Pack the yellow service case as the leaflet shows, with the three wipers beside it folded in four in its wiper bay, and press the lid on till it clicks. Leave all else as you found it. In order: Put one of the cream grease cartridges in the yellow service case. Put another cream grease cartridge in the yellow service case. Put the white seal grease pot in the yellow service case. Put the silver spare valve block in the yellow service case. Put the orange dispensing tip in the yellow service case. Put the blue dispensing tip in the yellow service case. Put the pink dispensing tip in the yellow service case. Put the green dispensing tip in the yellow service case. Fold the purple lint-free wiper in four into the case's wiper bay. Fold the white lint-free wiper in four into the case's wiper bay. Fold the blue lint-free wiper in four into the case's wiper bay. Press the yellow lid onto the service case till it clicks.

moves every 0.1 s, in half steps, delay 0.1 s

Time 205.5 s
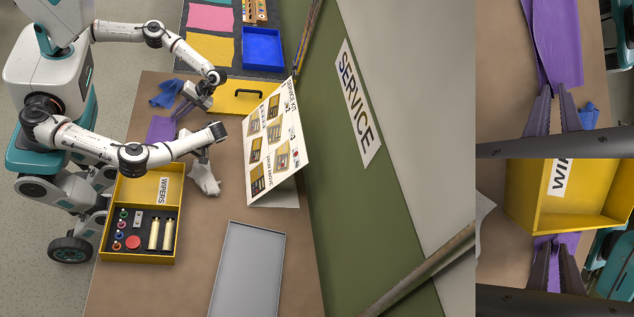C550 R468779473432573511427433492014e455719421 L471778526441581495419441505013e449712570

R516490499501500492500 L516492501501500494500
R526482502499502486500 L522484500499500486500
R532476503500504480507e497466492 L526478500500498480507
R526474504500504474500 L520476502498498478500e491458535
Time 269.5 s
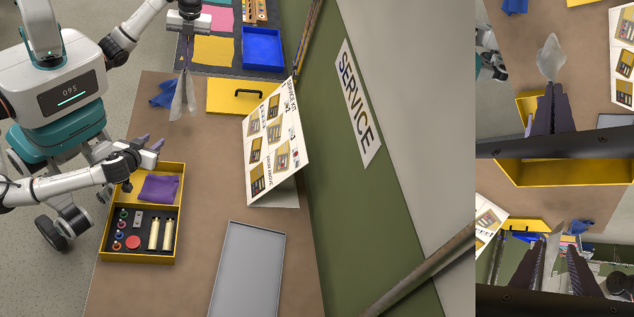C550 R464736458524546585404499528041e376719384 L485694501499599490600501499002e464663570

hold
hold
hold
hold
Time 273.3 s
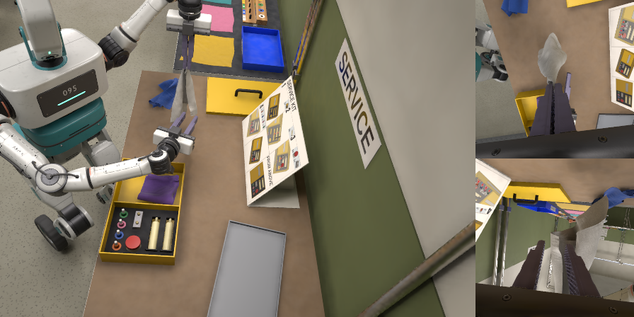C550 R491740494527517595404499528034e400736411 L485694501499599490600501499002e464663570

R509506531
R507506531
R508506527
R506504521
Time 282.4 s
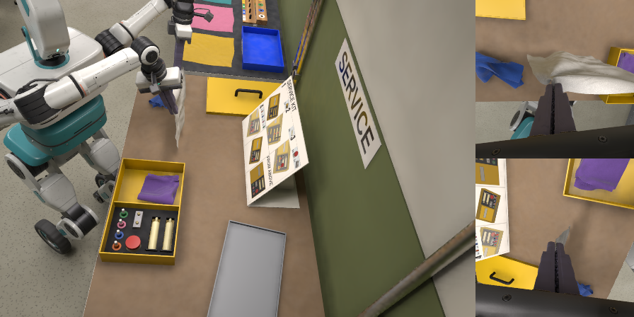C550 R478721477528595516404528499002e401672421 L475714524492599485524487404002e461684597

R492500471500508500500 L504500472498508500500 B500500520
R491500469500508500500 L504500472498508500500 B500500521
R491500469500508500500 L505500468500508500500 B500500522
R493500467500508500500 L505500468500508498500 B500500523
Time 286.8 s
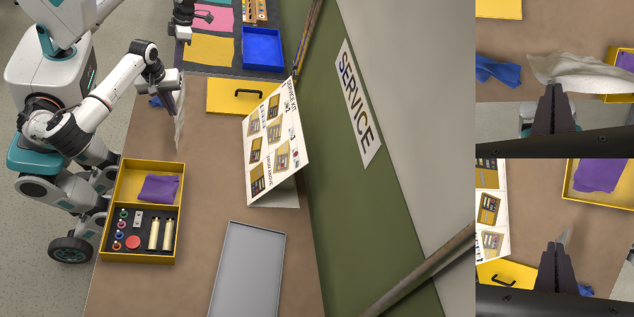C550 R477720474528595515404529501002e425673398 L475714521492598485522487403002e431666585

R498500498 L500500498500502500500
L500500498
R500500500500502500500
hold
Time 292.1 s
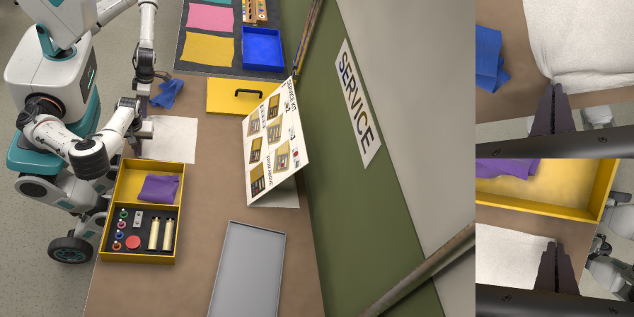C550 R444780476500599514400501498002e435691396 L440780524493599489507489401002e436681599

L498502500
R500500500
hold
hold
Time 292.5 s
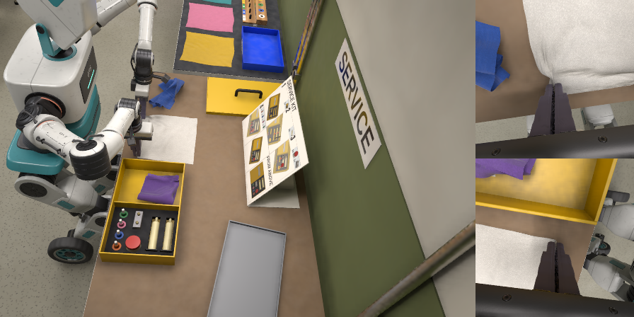C550 R443780476500599513400500498002e435691396 L440780524493599489507490401002e436680598

L500500500500500500514
hold
hold
hold
hold
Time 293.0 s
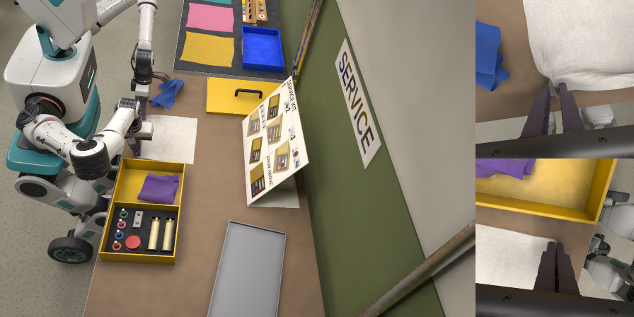C550 R443780476500599514400500498002e435691396 L440780524493599489507490401016e436680598

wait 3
L500490500500502498504
L500480502500506496513
L500464504502510496500
L500456504503516494503
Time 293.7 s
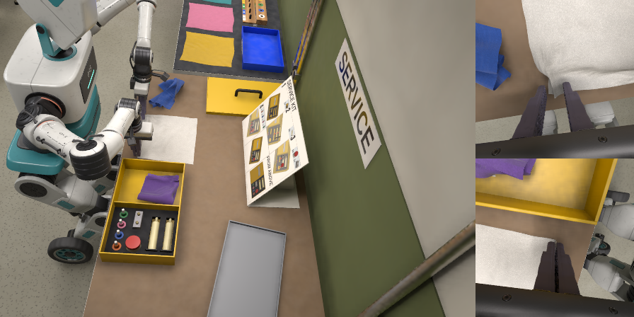C550 R443780476500599514400500498002e435691396 L440776525495599490503490400029e434678599

L498464502503524494500
L498480504503530494500
L500492504501534494500
L500494504501536494504
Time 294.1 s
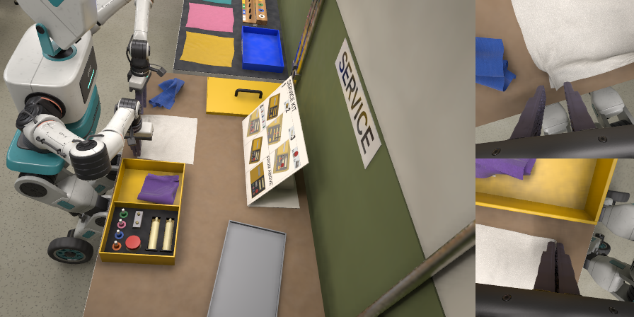C550 R443780476500599514400500498002e435691396 L440770525498600492481492402031e432677601

L500494504500536496500
L500496502500534496500
L500496502501534494500
L498494504501536494503e496498504
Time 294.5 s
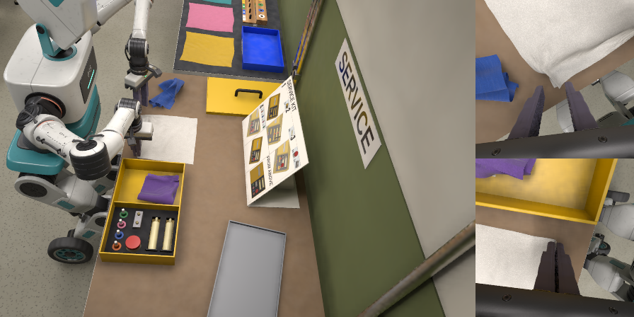C550 R443780476500599514400500498002e435691396 L440769526500600493456494411035e433678602

L498494504501536494500
L500496502501536494500
L500498502500536496500
L500498502498534496500
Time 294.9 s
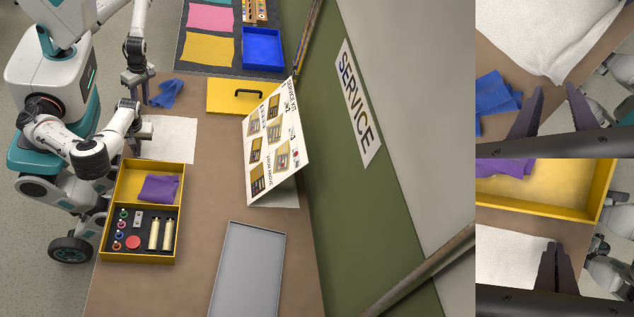C550 R443780476500599514400500498002e435691396 L439768527502600493435496424038e432678603

L498502502498534496500
L498504500498536498500
L500506500498536498500
L500506500498536498500
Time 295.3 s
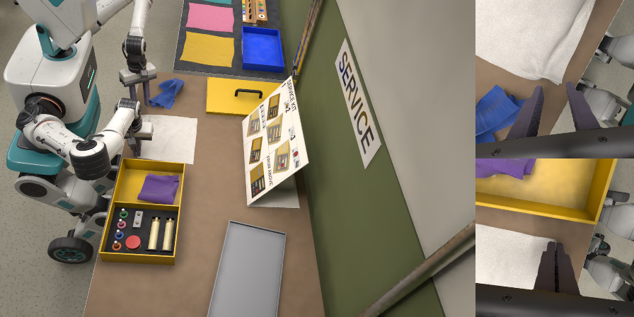C550 R443780476500599514400500498002e435691396 L439769527502600491415497447038e433682606

L498506500498536498500
L500504500496534496500e497508508
L500504500496534496500
L500504500498536498500
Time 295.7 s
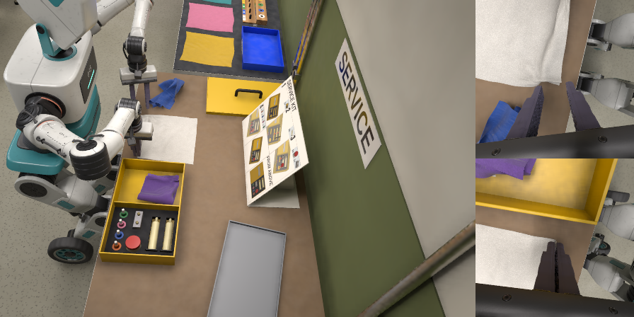C550 R443780476500599514400500498002e435691396 L439770527502599488404499471038e433684608

L498506500498536498500
L500506500498532498500
L500504500498524498500
L500502500498514500500
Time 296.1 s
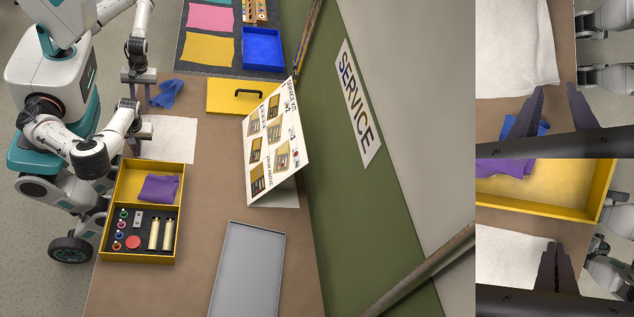C550 R443780476500599514400500498002e435691396 L439771527501599486400500495038e433687609

L498500500500506500500
L500500500
hold
hold
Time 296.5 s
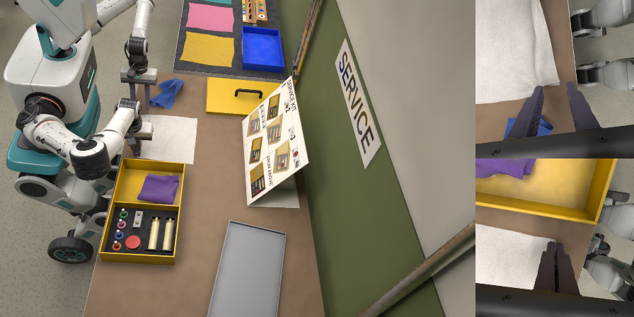C550 R443780476500599514400500498002e435691396 L439771527500599486400500497038e433688609

L500504498
L501508494
L501512490
L501516486
L502520482
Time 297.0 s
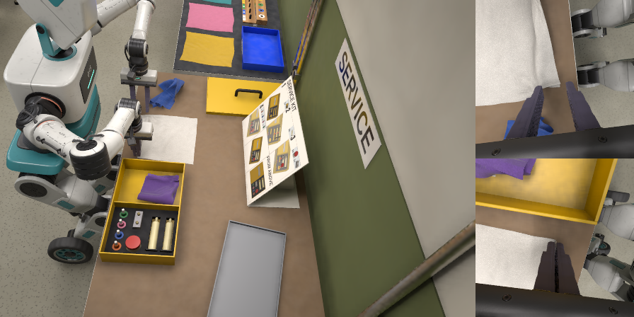C550 R443780476500599514400500498002e435691396 L439773526500599486400500497038e434688608

L502522482
L501522488
L501522492
L501516494e507504493
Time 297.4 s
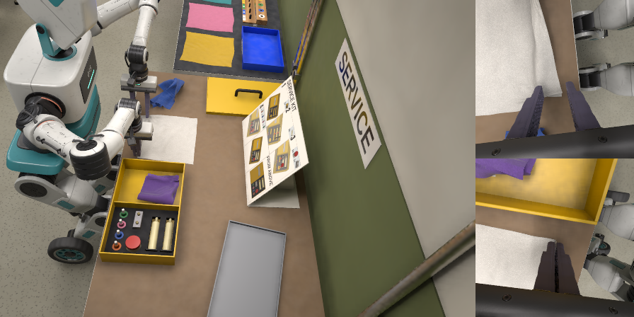C550 R443780476500599514400500498002e435691396 L439778522500599486400500497038e439690603

L500510498e503498494
L500504500
L500502500
hold
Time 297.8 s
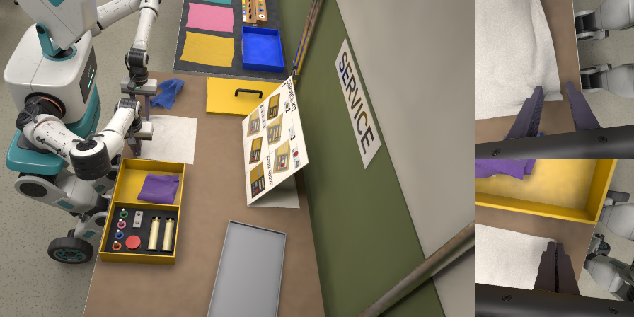C550 R443780476500599514400500498002e435691396 L439780522500599486400500497038e439690603

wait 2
L500504500
L500508500
hold
L500504500
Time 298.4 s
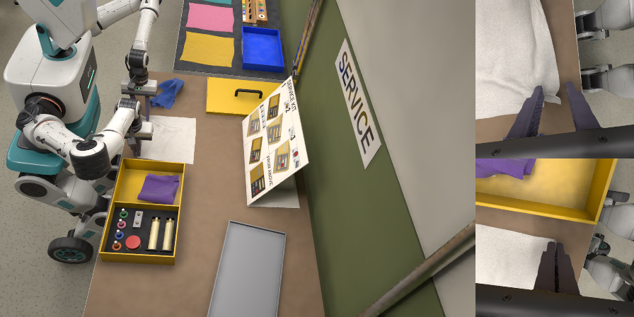C550 R443780476500599514400500498002e435691396 L439781522500599486400500497039e439691602

hold
L500504500
L500506500
L500506498500500500461
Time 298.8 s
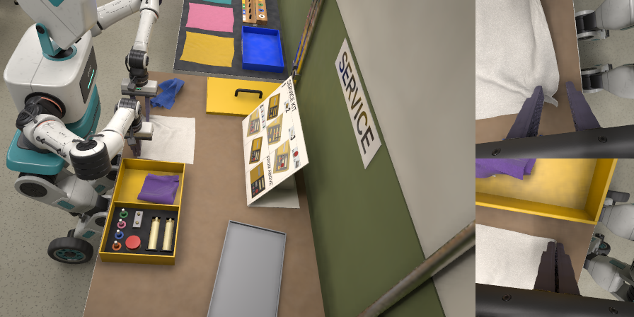C550 R443780476500599514400500498002e435691396 L439782522500599486400500497038e439691602

hold
hold
hold
hold
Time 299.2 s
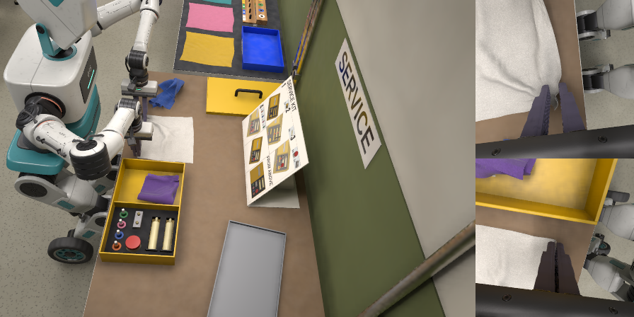C550 R443780476500599514400500498002e435691396 L440782521501599486400501497002e440691602

hold
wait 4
R498496500 L496500502
R498490500 L496494502
R496482500 L496482502
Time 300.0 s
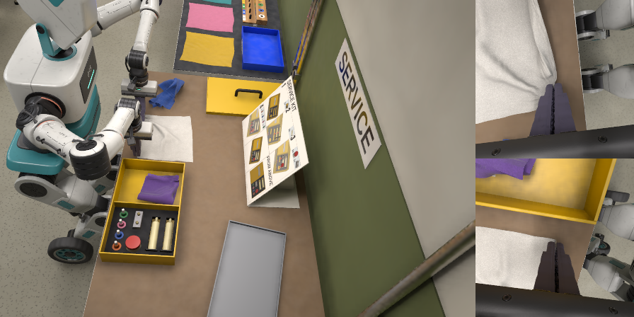C550 R443779476500599514400500498002e435690396 L439781522500599486400500497002e439691602

R494474501 L496470502
R492470501 L498466502
R492470501 L498466504500500502500
R492468499 L498464502
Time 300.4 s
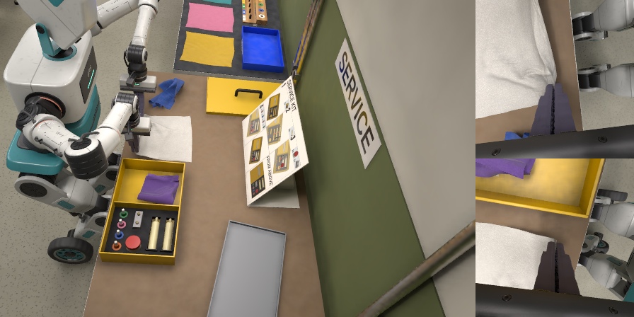C550 R441773476500599514400500498002e433688395 L439774522500599486400500497002e437688604

R492468499 L496464502
R494468499 L498464500
R496466500 L498466500
R496466500 L498466500
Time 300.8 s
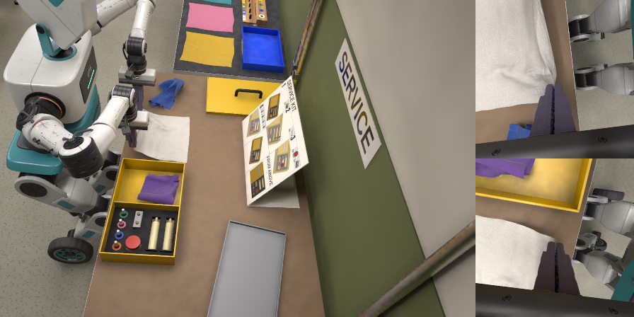C550 R440766476500599514400500498002e430685394 L438766522500599486400499497002e435685605

R494468501 L498466500
R494468501e488484499 L498466502
R496470500e486484499 L498468502e488482501
R498478500 L500476500
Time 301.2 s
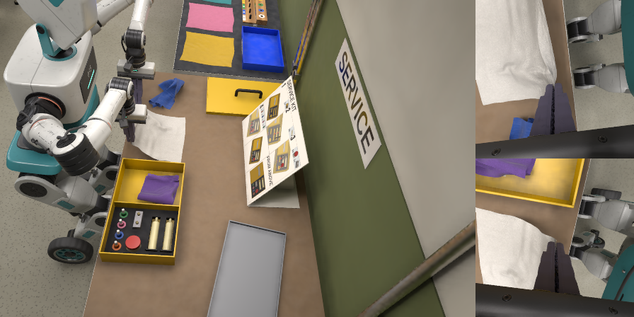C550 R439759476500599514400500498002e428682393 L437759522500599486400499497002e432682606

R498486500 L500486500
L500494500
hold
hold
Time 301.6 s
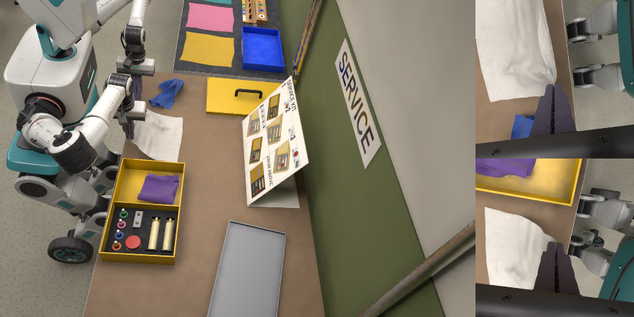C550 R439757476500599514400500498002e427682393 L437757522500599486400499497002e432681606

hold
R506500501500500504500 L504500500502500502500
R512500499501498506500 L510500499502502504500
R520500500501498510500 L520502500503502510500
R526500498499498514500 L528502500507502515500
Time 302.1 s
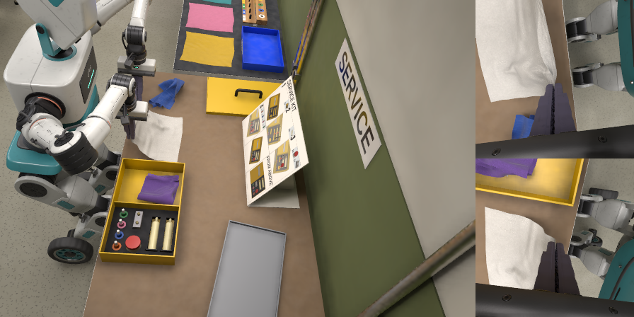C550 R440757476497599514400497497002e429683394 L439757522497599487400497498002e433682605

R532500499498498518500 L532502499507502515500
R534502499500498518500 L534502499507500515500
R532506499500498518500 L534504501505500516500
R532508499498498518500 L532508499503502516500
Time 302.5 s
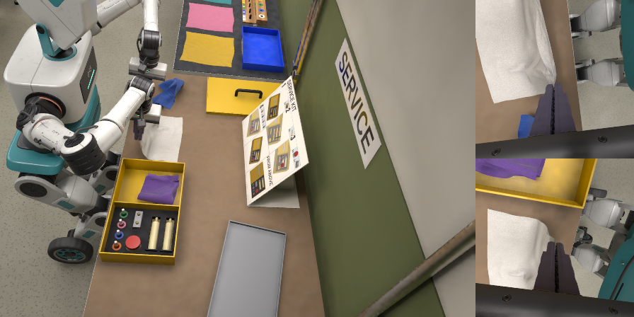C550 R447757476485598514401485496002e433686396 L445757522487599492401486498002e437685601

R532510501499498516500 L532512499501502514500
R532512501499496516500 L532512499499500514500
R532512499499496516500 L532512501499500514500
R532512499499498516500e524512526 L532514501499502514500
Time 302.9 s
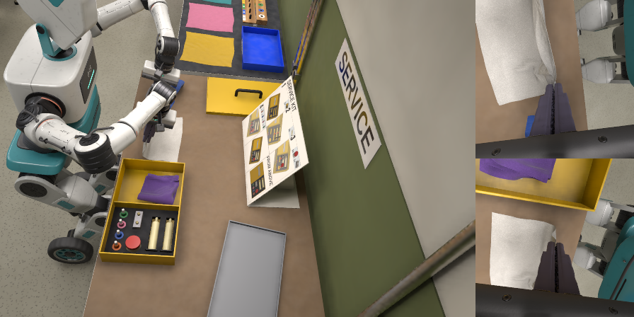C550 R454759476470595512405471493002e440690402 L453760522473596492404473499002e443691596

R530516499501498514500e522512526 L530516499501502514500
R528520500501498514500 L528520498501500512500
R526522498499498514500 L526522498499500512500
R524524500499498514500 L526524500499500512500
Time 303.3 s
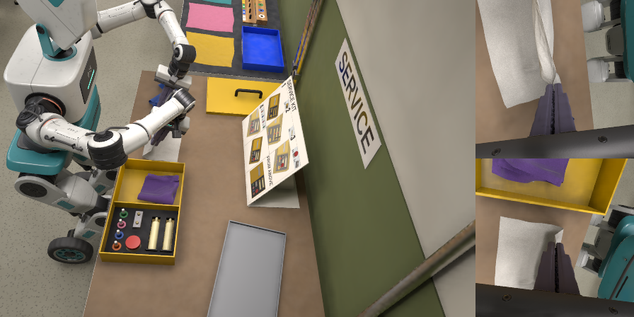C550 R461763476459590512409460492002e445694408 L459763522463593493407463500002e447697591

R526524500499498514500 L526524500499500512500
R526524498499498512500 L526524498501502512500
R526526498499498512500 L526524500501502512500
R524526500499498512500 L524526500499500510500
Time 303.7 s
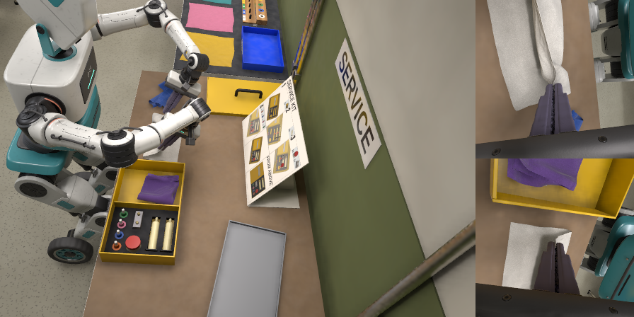C550 R466768476450586510414451491002e451700415 L465769522454589493411454501002e450703584

R522526500499498512500 L522528500499500510500
R520528500499500510500 L520530500501500510500
R520530500501500510500 L520528500501500508500
R518528500501498510500 L520526500499502506500
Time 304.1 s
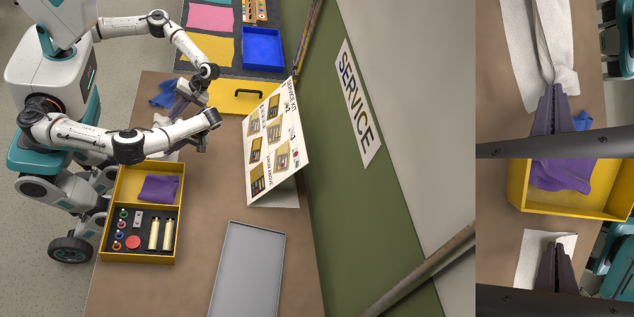C550 R471773476443581510418444490002e454705420 L469774522448585493415448501002e452708579

R514520499499498506500 L514520499499502506500
R510512499498500504500 L508514499500500504500
L504506500
hold
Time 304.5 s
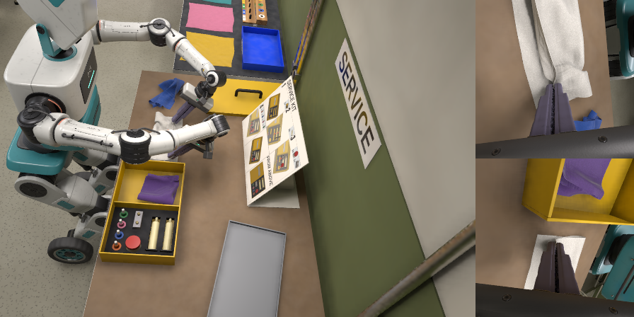C550 R474778475438578509422439490002e456710426 L473778521444582493417444502002e453712574

hold
R500500500
hold
R500498500 L502498500500500502500
R502496500500498502500 L504494502499500506500
